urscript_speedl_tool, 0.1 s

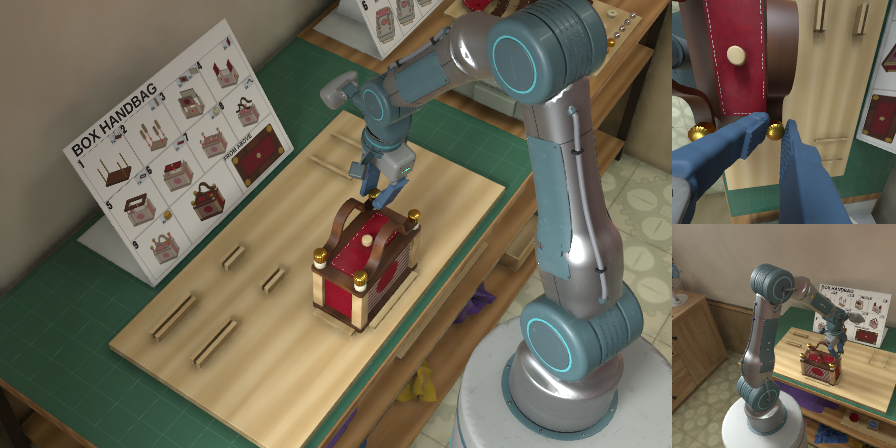R 60 1240 1127, -10 99 12, -63 -16 76, 20. Camera 1404, 0 76 65, 100 0 0

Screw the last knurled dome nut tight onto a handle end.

speedl(in_tool([-0.008, -0.001, 0.000, -0.04, -0.17, 1.06]), a=5)
rq_move(254)
